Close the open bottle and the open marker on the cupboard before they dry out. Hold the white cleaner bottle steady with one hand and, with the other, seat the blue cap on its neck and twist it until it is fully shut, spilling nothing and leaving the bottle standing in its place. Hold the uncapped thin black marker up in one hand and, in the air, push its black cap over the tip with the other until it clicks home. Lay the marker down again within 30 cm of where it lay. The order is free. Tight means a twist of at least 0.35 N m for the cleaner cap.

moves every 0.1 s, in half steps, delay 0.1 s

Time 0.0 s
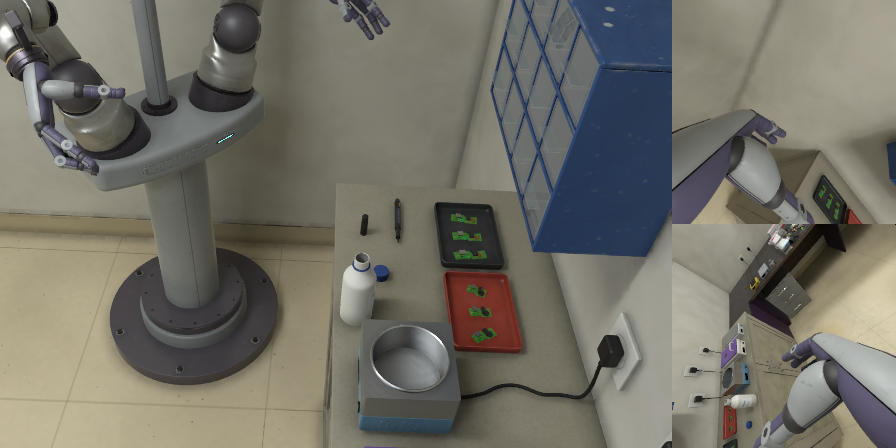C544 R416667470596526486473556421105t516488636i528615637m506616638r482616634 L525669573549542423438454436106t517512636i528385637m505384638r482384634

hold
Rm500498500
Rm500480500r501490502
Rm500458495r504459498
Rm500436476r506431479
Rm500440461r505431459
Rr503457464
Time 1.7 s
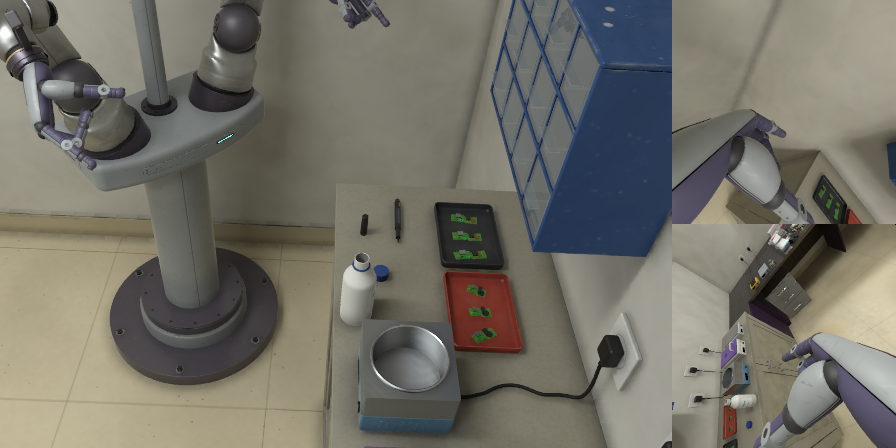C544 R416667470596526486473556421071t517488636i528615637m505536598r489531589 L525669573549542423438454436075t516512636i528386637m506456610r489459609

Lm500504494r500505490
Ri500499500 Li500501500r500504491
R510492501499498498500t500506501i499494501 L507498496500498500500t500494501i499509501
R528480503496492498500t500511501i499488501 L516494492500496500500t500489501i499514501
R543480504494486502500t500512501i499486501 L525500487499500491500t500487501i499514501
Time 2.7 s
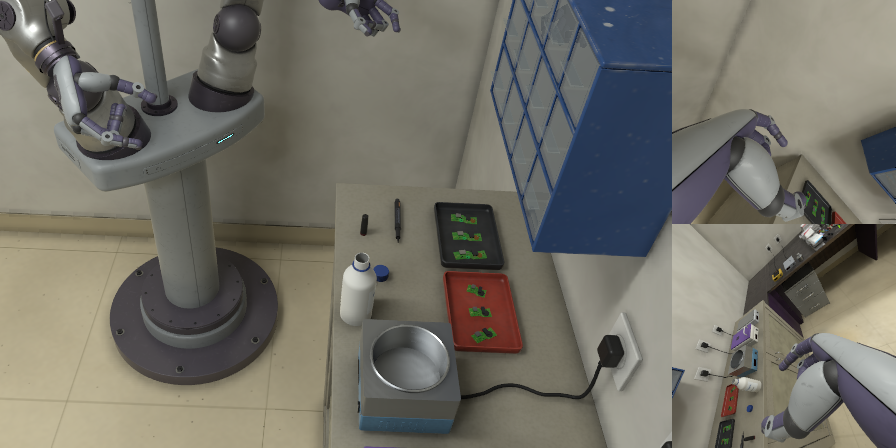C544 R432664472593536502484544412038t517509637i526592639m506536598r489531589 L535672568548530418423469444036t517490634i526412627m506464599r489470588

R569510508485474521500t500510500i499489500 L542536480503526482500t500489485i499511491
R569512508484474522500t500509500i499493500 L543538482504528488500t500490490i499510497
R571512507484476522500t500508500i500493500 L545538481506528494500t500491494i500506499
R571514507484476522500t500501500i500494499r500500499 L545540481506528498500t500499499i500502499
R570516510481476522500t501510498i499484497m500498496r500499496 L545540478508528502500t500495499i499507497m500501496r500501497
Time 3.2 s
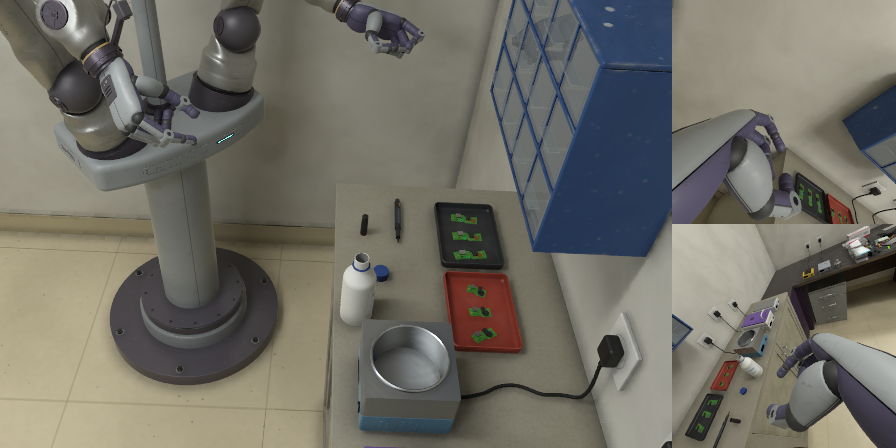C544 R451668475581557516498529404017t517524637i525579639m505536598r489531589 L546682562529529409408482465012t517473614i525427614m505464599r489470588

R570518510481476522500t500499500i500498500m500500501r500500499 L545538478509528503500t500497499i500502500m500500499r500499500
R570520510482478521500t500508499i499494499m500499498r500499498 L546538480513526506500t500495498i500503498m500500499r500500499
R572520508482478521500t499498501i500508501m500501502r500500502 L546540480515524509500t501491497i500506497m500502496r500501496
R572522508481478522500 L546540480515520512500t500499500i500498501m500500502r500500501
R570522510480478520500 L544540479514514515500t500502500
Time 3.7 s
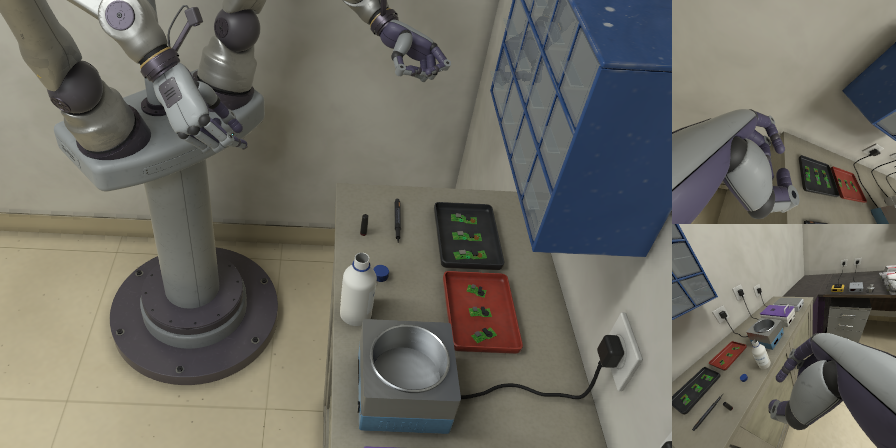C544 R470674477562576520515513402010t517528637i524573638m506536597r489530587 L557693556503540408403479487001t518466612i525433611m505465595r489470585

R571526511480478520500t500498500 L545540478515510516500
R570528512480478520500 L544540479514508517500m500499501
R571528511478478521500 L542542480512506519500
R570530510478480521500 L542542480510504520500
R571532511478480521500 L545542478512506519500
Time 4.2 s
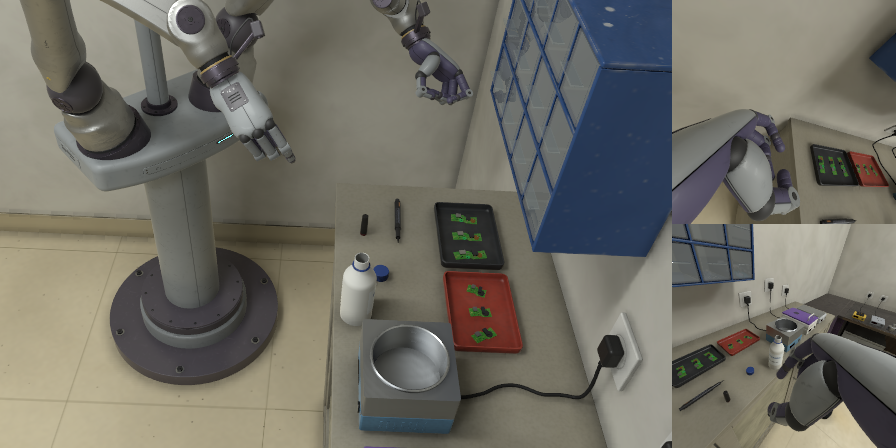C544 R488682480541590514534499406015t516525637i525577638m505536598r489530588 L568705550488551415407464492008t517470612i525428614m506464599r489470588

R570536512478480521500 L543540477514508515500
R568536513479480518500 L540538477518512510500
R564538511479482518500 L540536477525514505500
R560538512480482517500 L536532479532514501500
R553538509482484516500 L530526481534514495500
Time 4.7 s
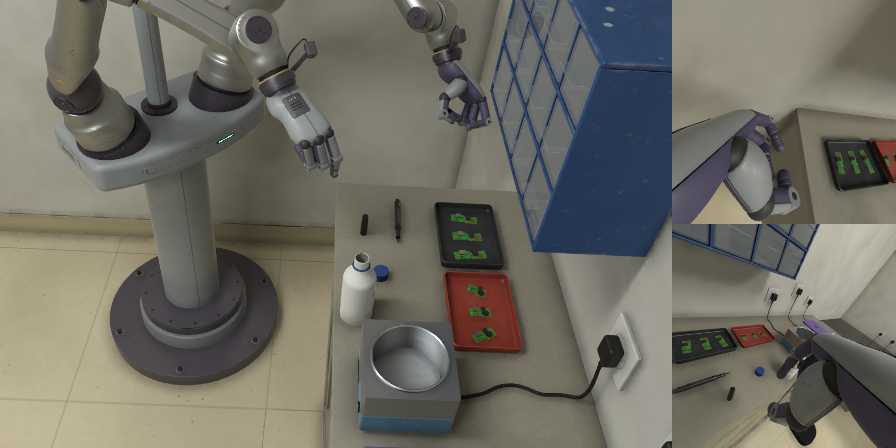C544 R506692482520598500552489415015t516525637i525577638m505536598r489530588 L579716544473564428411455494008t517470612i525428614m506464599r489469588

R546534509483488514500 L526522481535512492500
R541534509484488512500 L524522482534508490500
R538534507485488514500 L521520482533506488500
R537536505485490514500 L520520483535506487500
R536538508485490514500 L517518482535504485500
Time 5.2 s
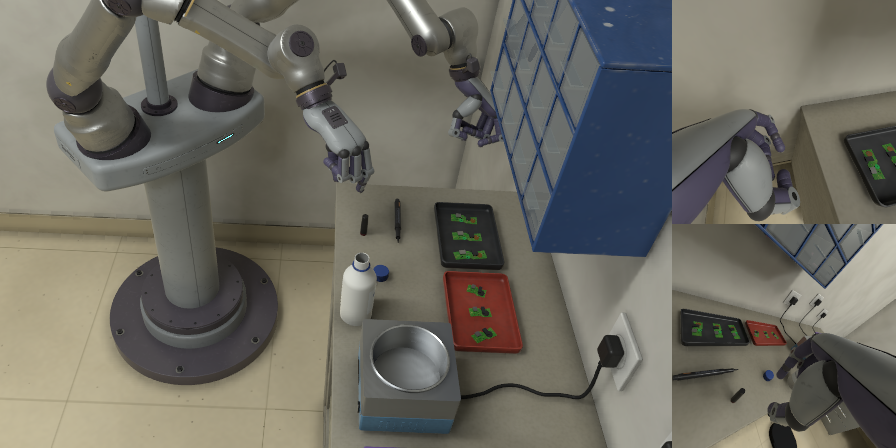C544 R518702484506599487564486424015t516525637i525577638m506536598r489530588 L586723541474585455407465489008t517470612i525428614m505464599r489469588

R530538507487490513500 L515516483532502484500
R529542508487490513500 L514516484531502482500
R525544505487490513500 L511516488532502479500
R522544505490490514500 L507512488530502481500
R517544504490492514500 L505510490526502481500
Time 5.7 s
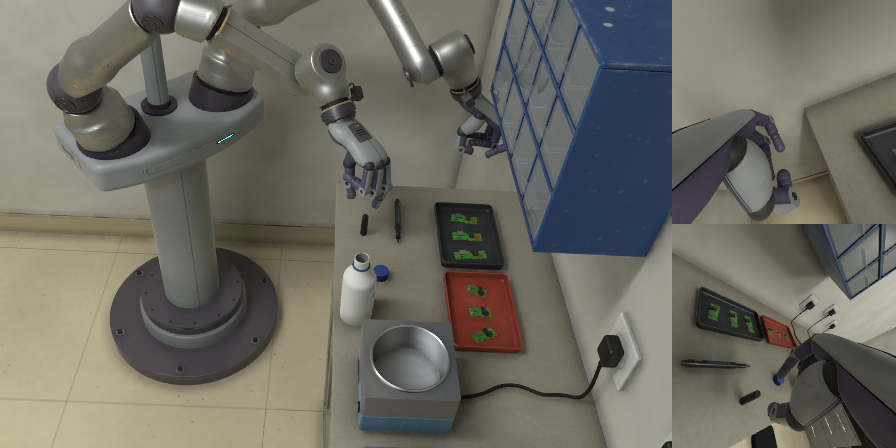C544 R525713485495597475573486433015t516525637i525577638m506536598r489530588 L590728538488598484403486483008t517470612i525428614m505464599r489469588

R511540502490494511500 L503506493522502483500
R506530501494496509500 L501502497516502488500
R503520501497498507500 L498502497509502492500
hold
L500500500
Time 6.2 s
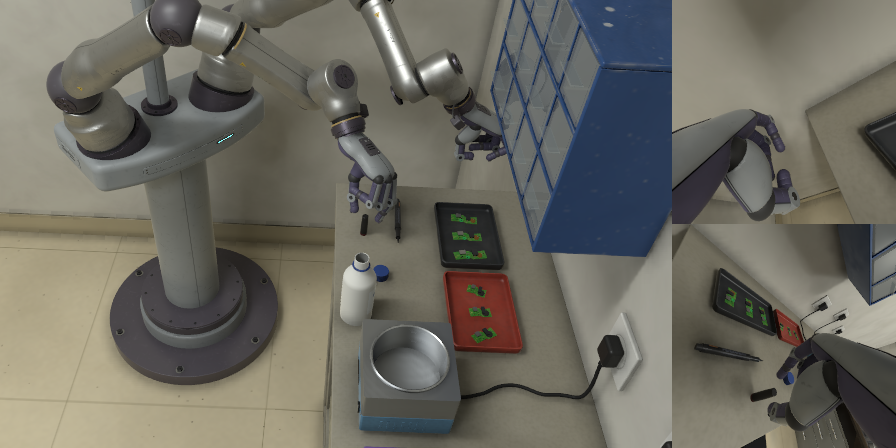C544 R527721485487594469577489437015t516525637i525577638m506536598r489530588 L591729537500600500401500483008t517470612i525428614m506464599r489469588

R499500498
Rt500501500
R498510501t500502500i500499500
R499526503t501509498i500492498m500499498r500500498
R499538503502498499500t500502500i500498500m500500501r500501500
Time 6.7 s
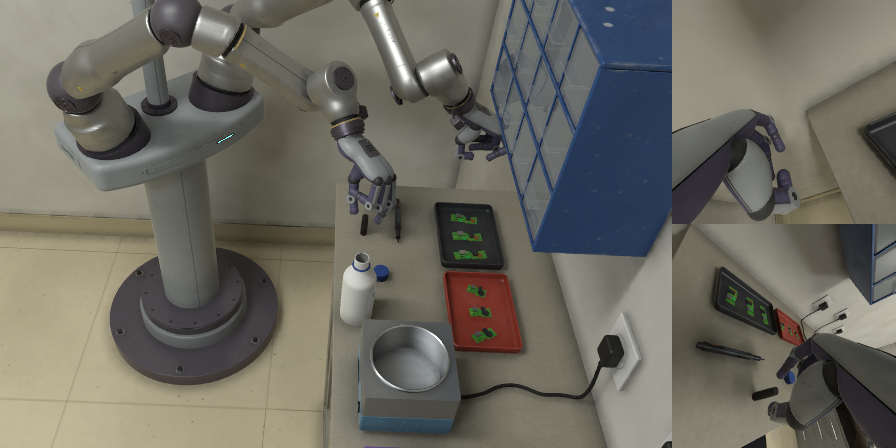C544 R527723485487594469576489437013t516526637i525577638m506536598r489530588 L591729537500600500401500483008t517470612i525428614m506464599r489469588

R497538502t500506499i499495499m500500499r500500499
R498524501t501512497i499489497m500499496r500499496
R501510502t500501500i500499500m500501500r500500501
R500502500t499495501i500504501
R500500500t499491502m500501503
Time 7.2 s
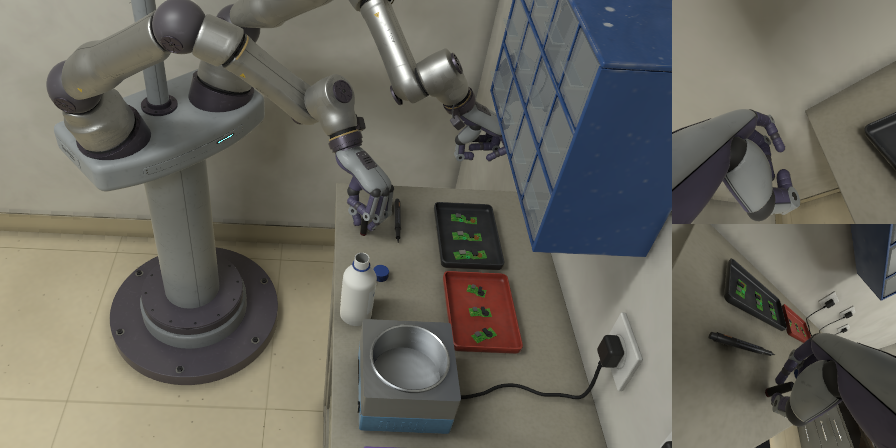C544 R527730486488594469577489437000t517536635i524568636m506536596r489530586 L591729537500600499401500483008t517470612i525428614m505464599r489469588

Ri500504501
R500502500
R500504500
R500506500
R500506500
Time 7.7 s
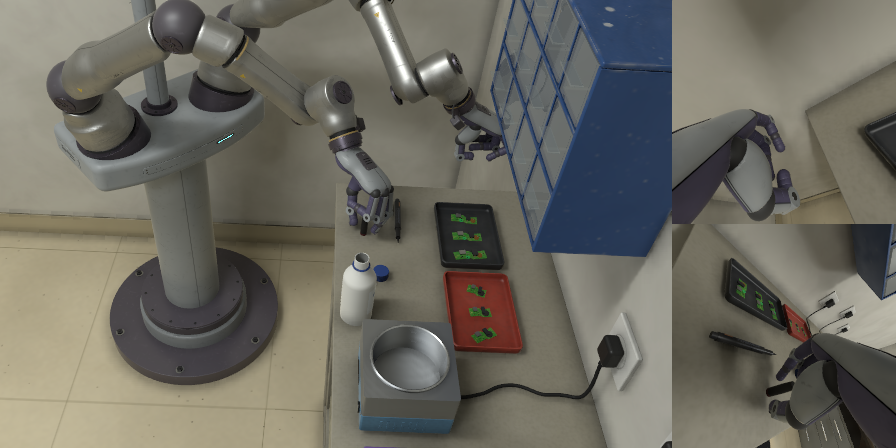C544 R527730486488594469577489437010t516529637i524574638m505537599r489531588 L591729537500600499401500483008t517470612i525428614m506464599r489469588

R500508500
R500508500498502501500
R500500500500500500500
hold
R499500498500500500500
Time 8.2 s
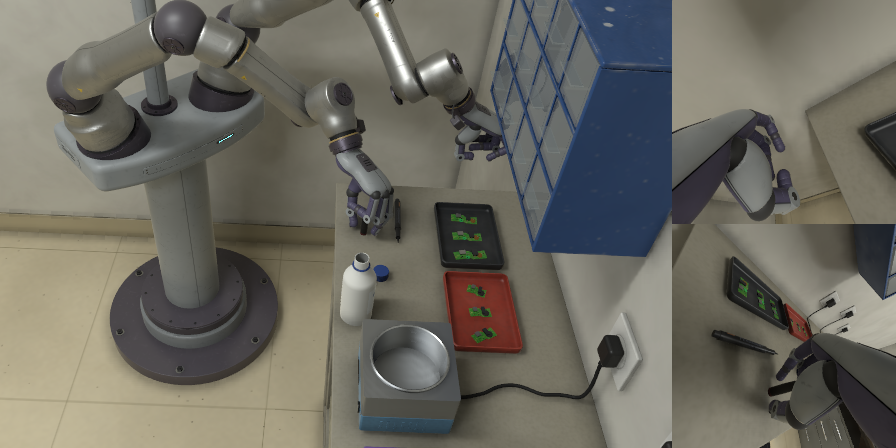C544 R527731486488594469577489437010t516529637i525574638m506536598r489531588 L591729537500600499401500483008t517470612i525428614m505464599r489469588

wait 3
Rt500501500i500498500m500500501
Rt501511500i499495500
Ri499493499
Rt501510500i499492499
Ri499491498
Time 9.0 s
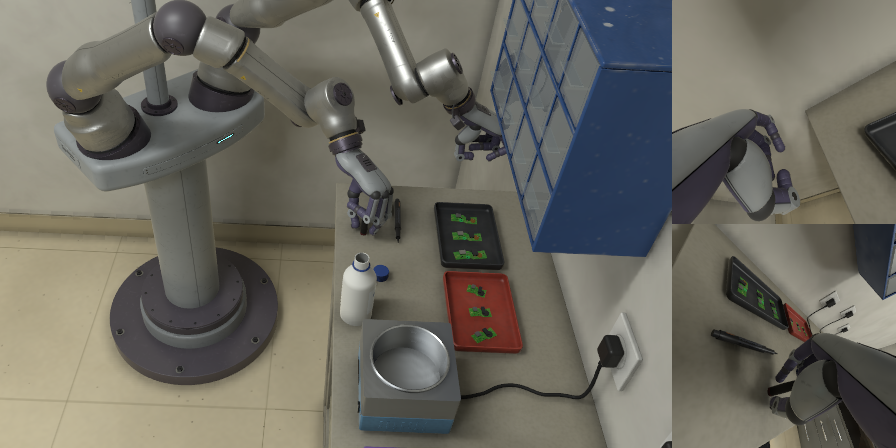C544 R527731486488594469577489437001t517536637i524569638m506536598r489531588 L591729537500600499401500483008t517470612i525428614m506464599r489469588

Rt500504500i499492498
Rt500507499i499491497
Rt500510498i499490497
Rt501513496i499490496
Rt501515496i499489496
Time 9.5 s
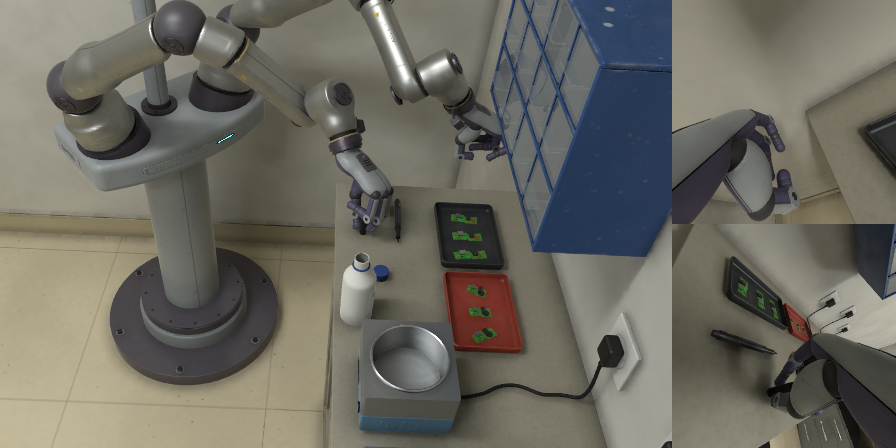C544 R527731486488594469577489437000t517538638i523562636m505537599r489531588 L591729537500600499401500483008t517470612i525428614m506464599r489469588

hold
Ri499490496
hold
R500496500499500498500
R499478498498500497500
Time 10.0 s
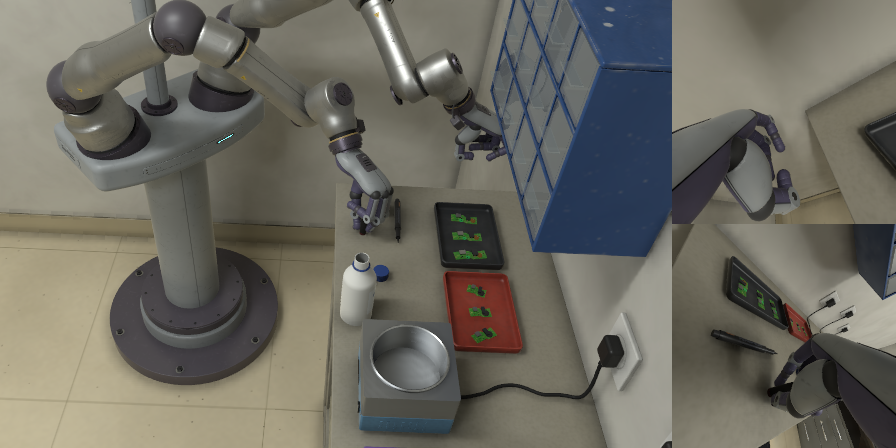C544 R527731486488594469577489437000t516538638i523562636m505537599r489531588 L591729537500600499401500483008t517470612i525428614m505464599r489469588

R496456498500500493500t499503499
R491448494507500486500t500504498
R490448488518498479500t500507497 L499500498
R488458484524496478500t501511496 L492500495500498500500
R488466484528496477500t502515494 L485498491500496500500
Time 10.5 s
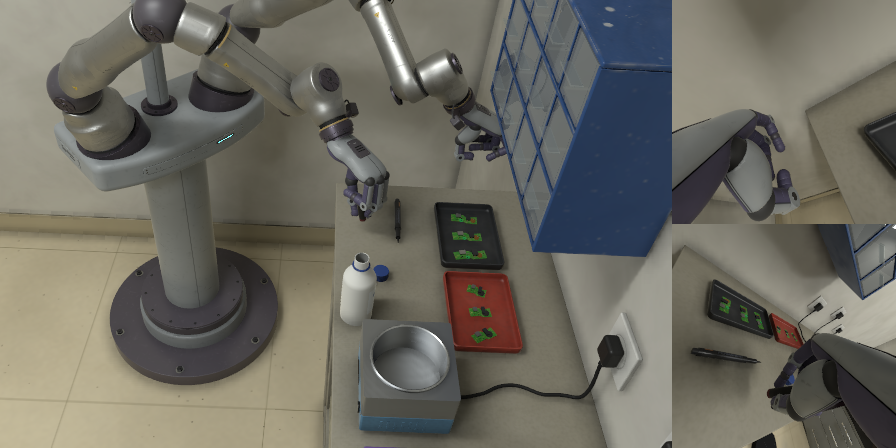C544 R525719484500597476576484437000t516535638i523559635m505537599r489531588 L591729537500600499401500483008t517470612i525428614m506464599r489469588

R488472484530498476500t503519493 L479498485
R488478484528498477500 L474498481
R486480485529496479500 L467498478499500503500
R485482484529494479500 L461496473
R486484483528492477500 L454496470
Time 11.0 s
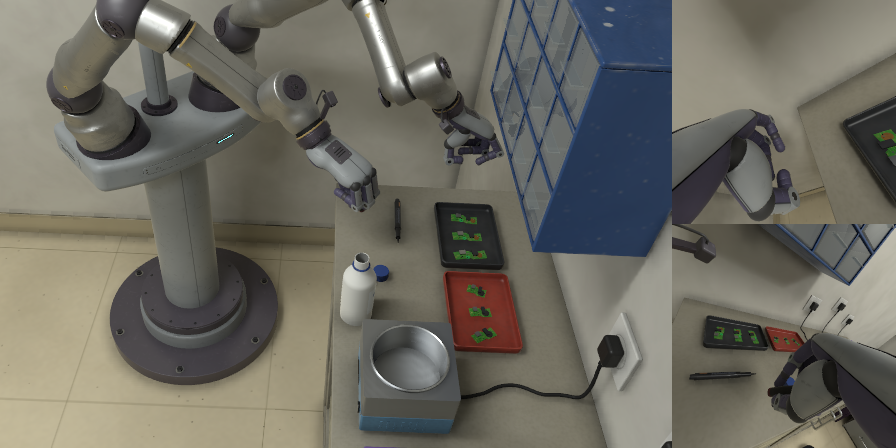C544 R523713481522598503575485435000t516537637i523560636m506537598r489531588 L584728532499600499402499481008t517470612i525428614m505464599r489469588

R485484481525490477500 L448498464501502502500
R486486483525488477500 L446498464
R484490482525488477500 L443498463500502500500
R486492483525488477500 L443498463500502500500
R488492484525490477500 L445498462500502500500
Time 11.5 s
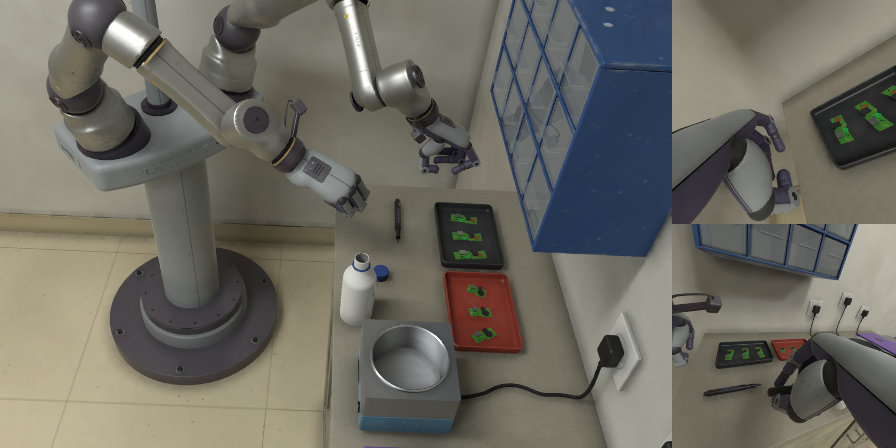C544 R519709478540587529578484439000t516537637i523560636m506537598r489531588 L569727522499600499401499483008t517470612i525428614m506464599r489469588

R488494484528492477500 L446498461
R489496486528494477500t500505500 L450498466502502499500
R490498485529494479500t500508500 L451502468
R491498487529494479500t500506501 L453502468500502500500
R491500487529494479500t501510500 L456504469
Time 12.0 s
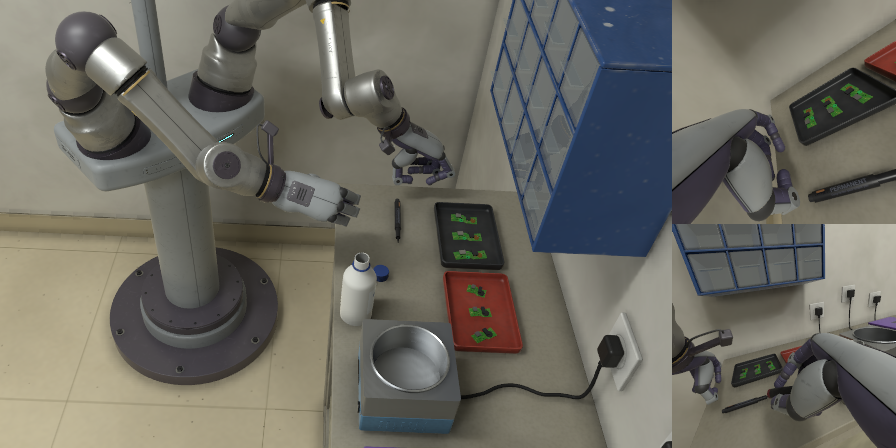C544 R517706474554566552579482441000t515535638i523558635m506537599r489531588 L555727513500600500401500484008t517470612i525428614m506464599r489469588

R492502488529494479500t503516497 L459504474
R492502491529494482500t504521493 L466506477502500499500
R494504494524494485500 L475508483502498499500
R497502495517494486500 L484508489
R500502496512496490500t500505497 L491508494500498500500
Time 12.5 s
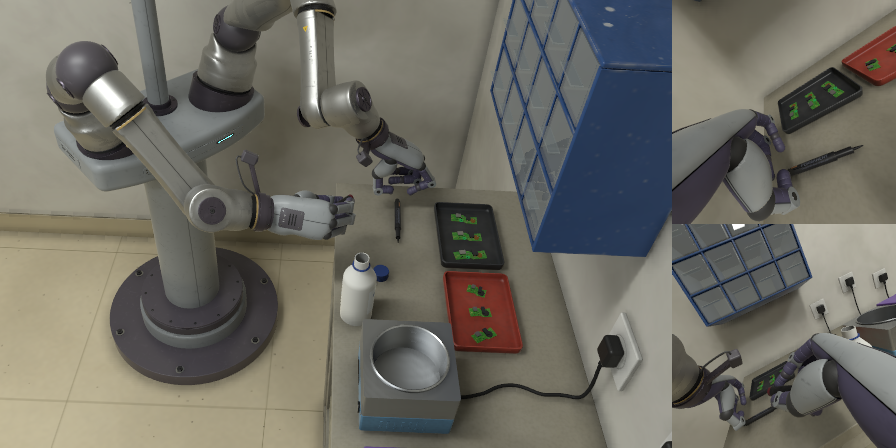C544 R515706473560542568579483441000t517538638i523561636m506538600r489531588 L546729506500600500401500484008t517470612i525428614m506464599r489469588

R499502498508498495500t500505496
R500500500t500507496
Rt502513495m500500501
Rt503519495
Rt502518496
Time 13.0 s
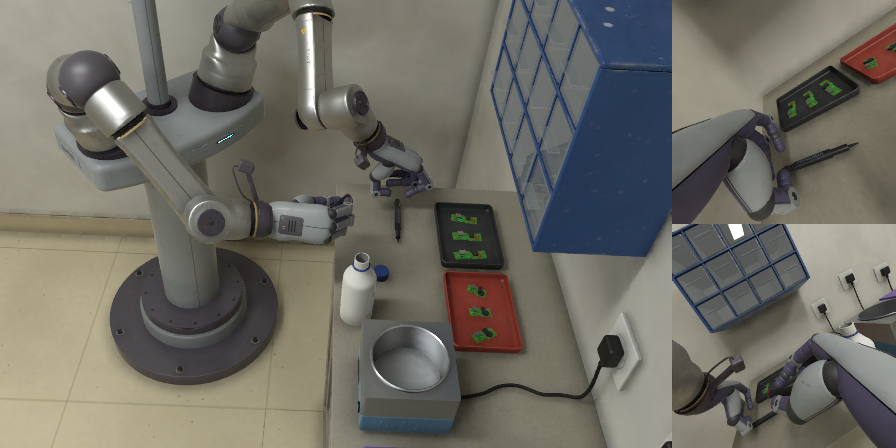C544 R515706472560536571579483441000t516535637i523558635m505536598r489531588 L545730506500600500401500483008t517470612i525428614m505464599r489469588

L503504501
L503510501
L501512502
L501510502
L503512501
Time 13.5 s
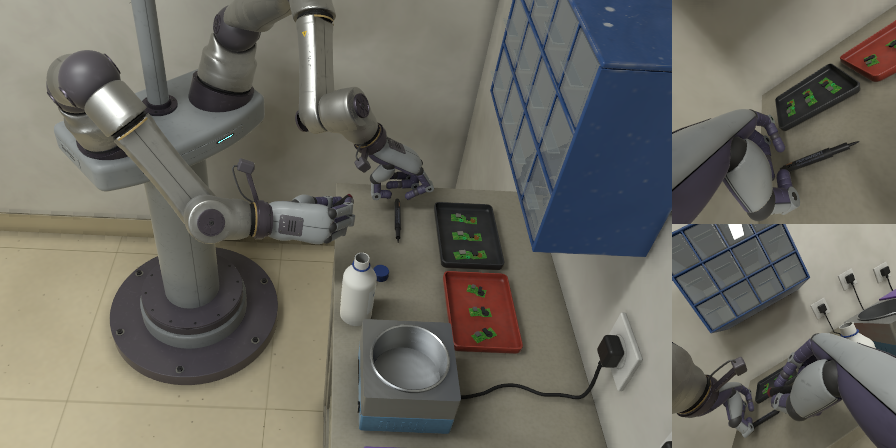C544 R515706473560536571579483441000t516537637i523560636m505537599r489531588 L545731506500600500401500483008t517470612i525428614m506464599r489469588

L503512501
L503512501
L503512501
L501512502
L501510502
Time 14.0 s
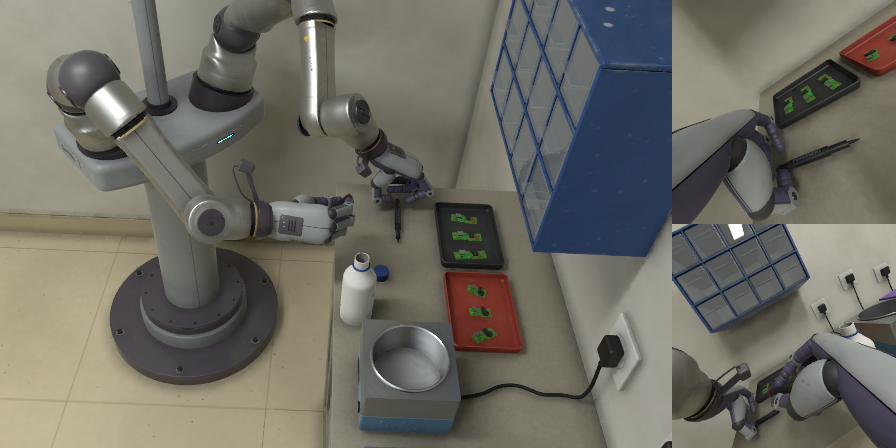C544 R515706473560536571579483441000t516537637i523560636m505537599r489531588 L546735506500600500401500483008t517470612i525428614m506464599r489469588

L502510499
L502512499
L500512500498500501500
L500510500
L500510500
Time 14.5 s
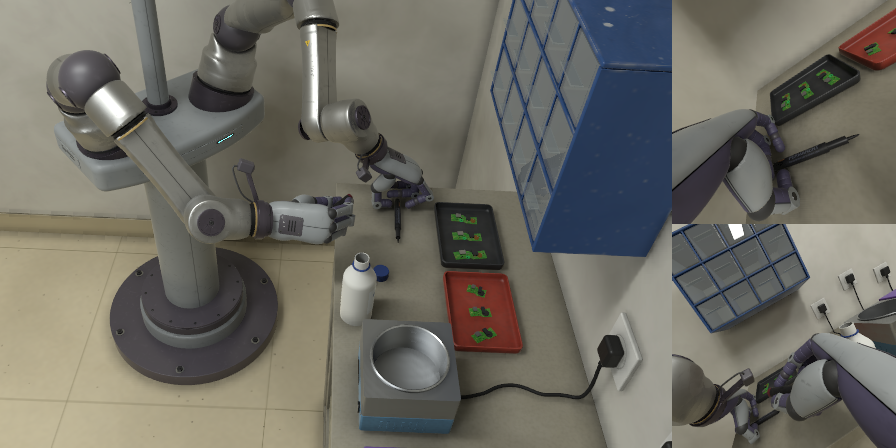C544 R515706473560536571579483441000t516537637i523560636m506537599r489531588 L546738506500600500401500483008t517470612i525428614m505464599r489469588

L500510500
L500510500
L500512500
L500500500
Lt500500501
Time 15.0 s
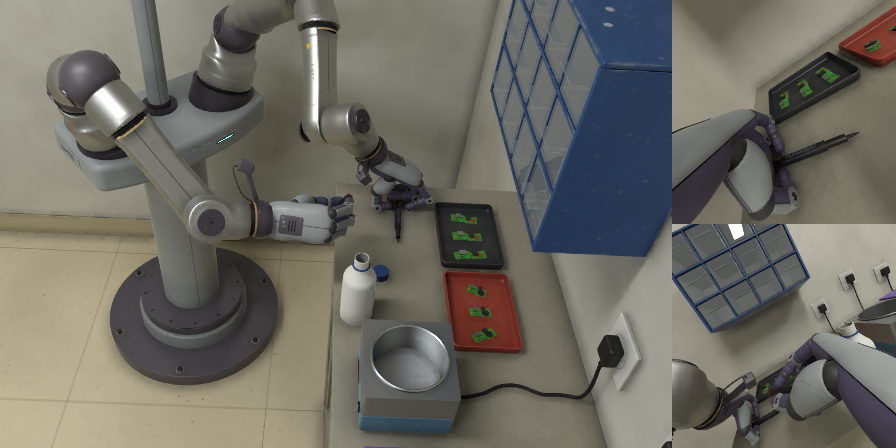C544 R515706473560536571579483441000t516537637i523560636m506537599r489531588 L546740506500600499401500483008t517470612i525429613m505464599r489469588

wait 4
Lt500497500i500502501
L498500501t500495499i500505500
hold
Lt500496500i500505500
Li500505500
